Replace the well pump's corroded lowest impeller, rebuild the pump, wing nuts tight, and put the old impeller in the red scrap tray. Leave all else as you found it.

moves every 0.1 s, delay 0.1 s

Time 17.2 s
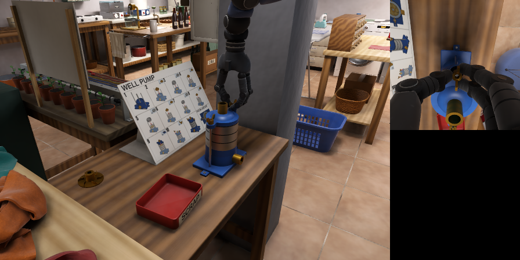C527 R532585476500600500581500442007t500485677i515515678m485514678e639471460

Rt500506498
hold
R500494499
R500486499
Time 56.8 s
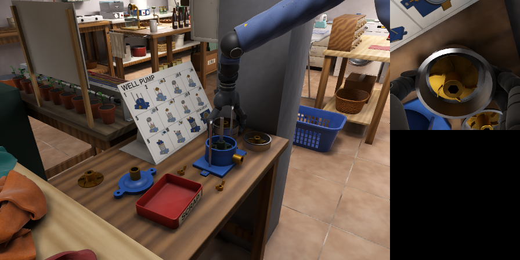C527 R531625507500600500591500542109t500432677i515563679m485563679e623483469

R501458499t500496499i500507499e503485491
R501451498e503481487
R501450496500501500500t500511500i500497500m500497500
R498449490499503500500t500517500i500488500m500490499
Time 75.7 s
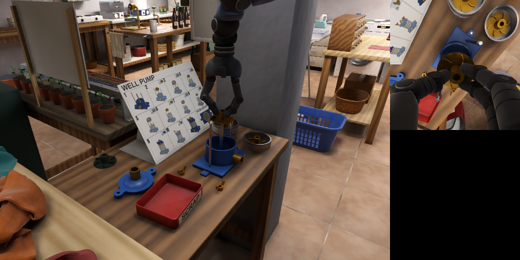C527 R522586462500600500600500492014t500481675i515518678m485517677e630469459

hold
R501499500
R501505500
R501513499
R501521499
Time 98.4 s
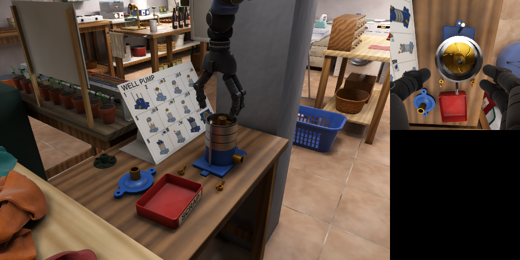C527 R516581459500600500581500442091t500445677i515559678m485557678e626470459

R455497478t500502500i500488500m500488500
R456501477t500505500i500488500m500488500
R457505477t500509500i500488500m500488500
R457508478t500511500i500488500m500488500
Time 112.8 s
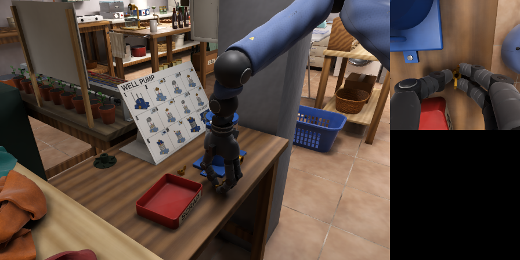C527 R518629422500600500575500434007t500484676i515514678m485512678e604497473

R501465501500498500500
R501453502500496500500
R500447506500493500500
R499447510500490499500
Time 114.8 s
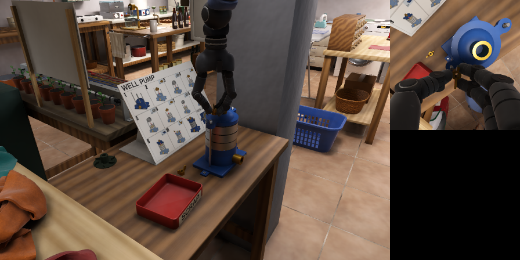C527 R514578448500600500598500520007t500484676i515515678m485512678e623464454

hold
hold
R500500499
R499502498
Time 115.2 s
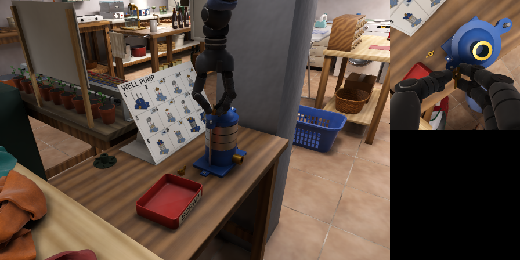C527 R514578448500600500598500520007t500484676i515515678m485512678e623464454

R498503498
R498503499
R498503499
R498503498
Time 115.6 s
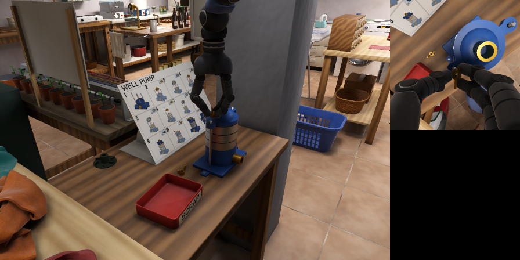C527 R513580448500600500598500520007t500484676i515515678m485512678e621465455

R498503498
R499503499
R500503499
R501504499
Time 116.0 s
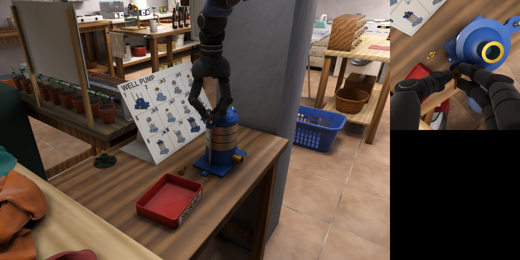C527 R511583447500600500598500520007t500484676i515515678m485512678e619466455

R502504499
R502503500
R501501500
hold
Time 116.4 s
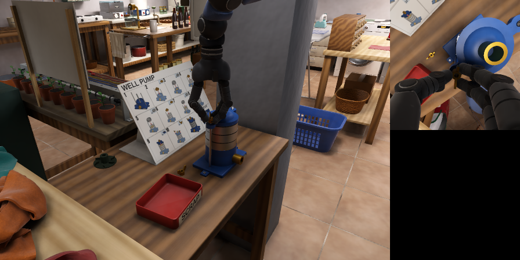C527 R512584447500600500598500520007t500484676i515514678m485512678e619467456

hold
R501499500500521500500t500505498i500495498m500497499
R501499500500541500500
R502500500500548501500m500496498
R502500500500549501500t500506498
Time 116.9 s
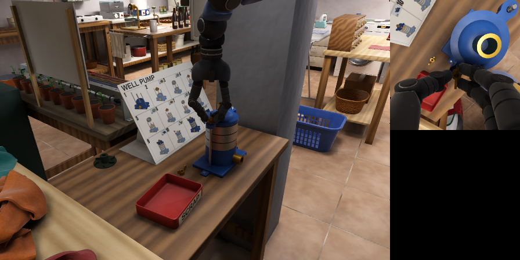C527 R512585448500600500598500481007t500484676i515514677m485513678e620471460

R502500500500537500500t500503499i500498499m500498499e497509507
R501499500500517499500t500501500i500501500m500501500e496496497
R501498499t500499500i500502501m500502501e497491493
R502498499t500497500i500503500m500503500e498490492
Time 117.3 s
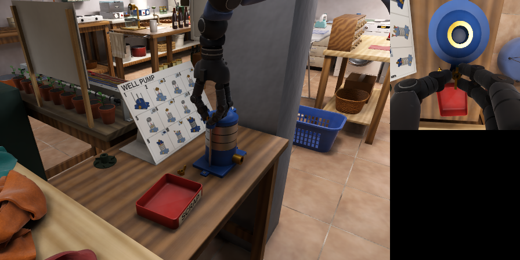C527 R512585448500600500581500442008t500483677i515514677m485514678e619472461

R506496501t500496500i500504500m500504500e503492494
R512494504t500491500i500509500m500510500e510496498
R521495502t500485499i500514500m500515500e518500502
R530497497t500490499m500512500e525501503
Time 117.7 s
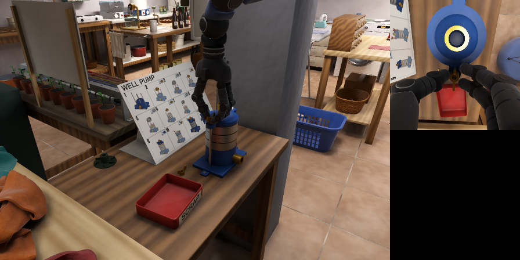C527 R515584449500600500581500442023t500476677i515521678m485521678e625468458

R528498487t500495500e522501502
R518498475
R502499471t500503500i500501501
R485500475
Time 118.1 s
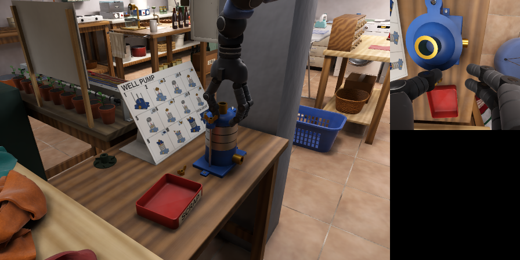C527 R524583442499600501581501442042t500466677i515530678m485530678e630468458

R474500488t500503499
R471500505
R482499520t500498501
R498499528
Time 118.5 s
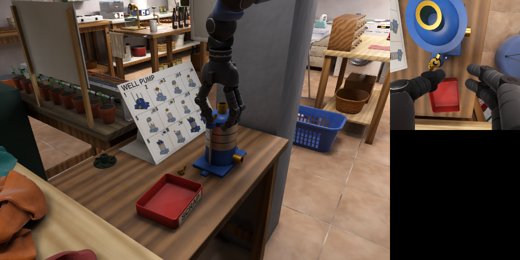C527 R515584439500600501581500442036t500472675i515531678m485530678e621468457

R514498524t500496501
R527498513
R529498496t500499500
R523498480500500500500
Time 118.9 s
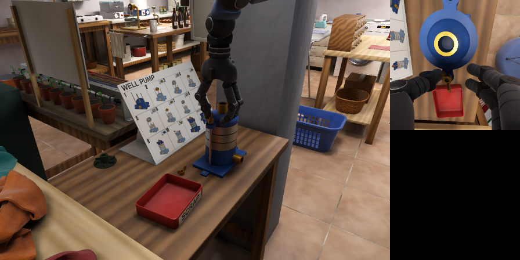C527 R521584448500600500581500442042t500466677i515531678m485530678e630469459

R507499472
R490499472t500503499
R477499484t500503499e471499498
R471500499
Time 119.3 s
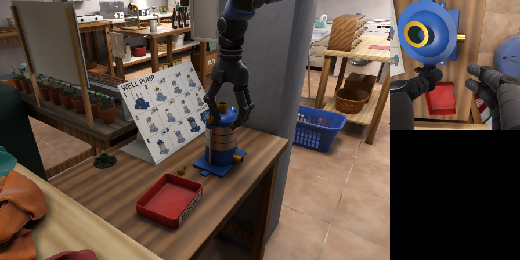C527 R523584439500600500581500442041t500467677i515531678m485530678e628469459

R477499515t500499501
R491500527t500497501
R509499527
R524498517t500497501
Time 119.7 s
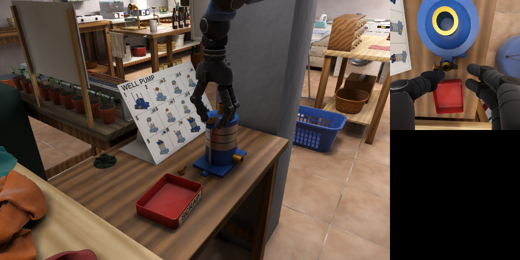C527 R514584446501600500581499442039t500469676i515531678m485530678e623468458

R529497501
R526498484
R512499474
R496499471t500503499
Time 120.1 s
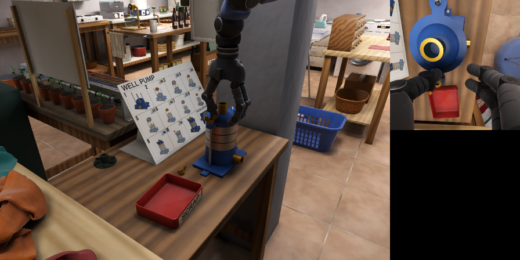C527 R524584444499600500581500442043t500465678i515531678m485530678e631468459

R480499479t500503499
R471500493t500502499
R474500510
R485500524
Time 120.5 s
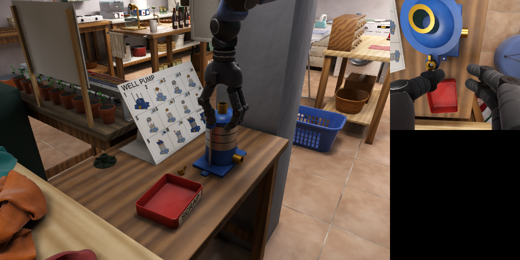C527 R516584438500600500581500442037t500471676i515531678m485530678e621468458

R503499527t500497501
R520498522t500497501
R528497507t500497501
R529498490e522498499
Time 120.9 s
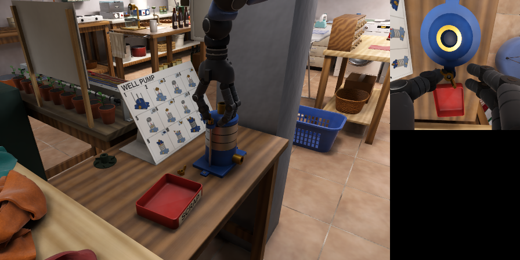C527 R517584448500600499582499442041t500467677i515531678m485530678e625469459

R518499477t500501500
R501498470t500503499
R485499476t500504499
R473500487t500503499
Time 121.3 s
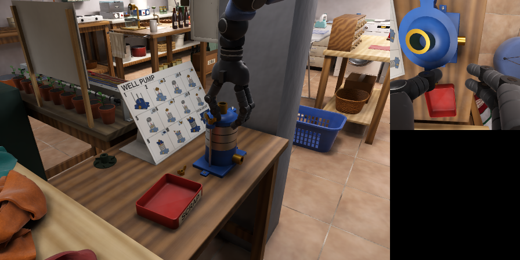C527 R523584439500600500581501442041t500467677i515531678m485531678e627468458

R473500505
R480499521
R497499527t500497501
R515499524
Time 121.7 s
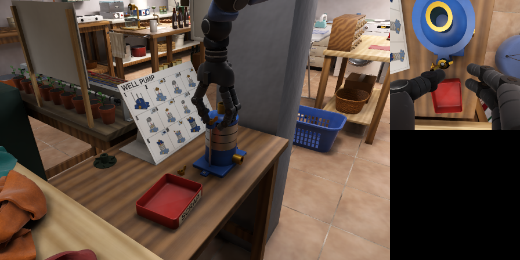C527 R513584443501600500581499442037t500471676i515531678m485530678e621468458

R526498512t500497501
R530498496
R522495492
R508492501
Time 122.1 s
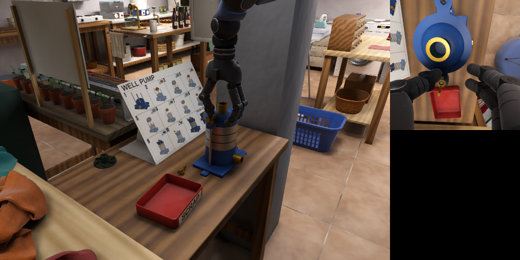C527 R523584447500600500582500442045t500464677i515531678m485531678e631469459

R500493505t500505499
R499496503t500504499
hold
hold
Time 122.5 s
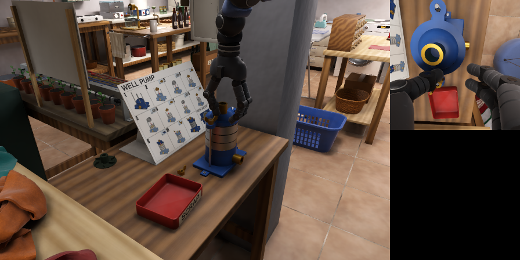C527 R523583448500600500581500442040t500468677i515531678m485530678e631468458

R502497499
R501491499
R499485499t500504500i500495500m500496500
R492482497t500502500i500497500m500498500
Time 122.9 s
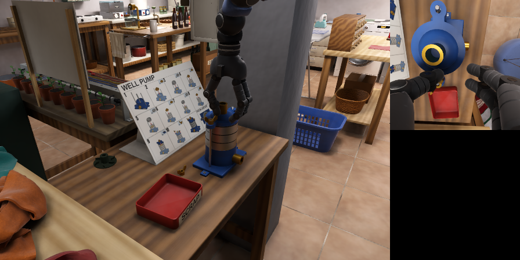C527 R523580448500600500581500442039t500468676i515530678m485530678e632466457

R482483496t500505499i500495499m500496499
R467489494t500501500i500498499m500499500
R456497492t500503499i500496499m500497499
R451504491t500500501i500500501m500498501
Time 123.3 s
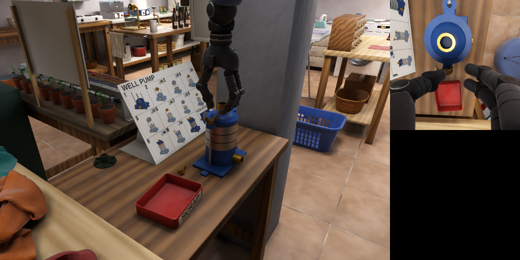C527 R512575446500600500582500442032t500472676i515526678m485527678e618464454

R452510490t500502500i500499500m500499500e450505494
R458516491t500500501i500501501
R466520493
R480525496
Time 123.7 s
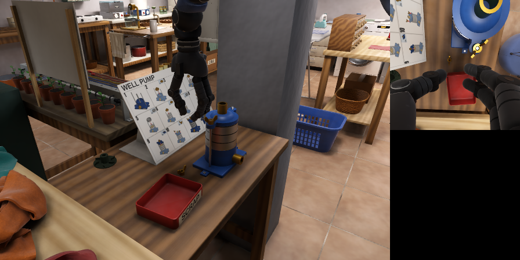C527 R492581443501600500581499442030t500473677i515525678m485526678e598466451

R492529498
R500532499
R501535499
R501537499
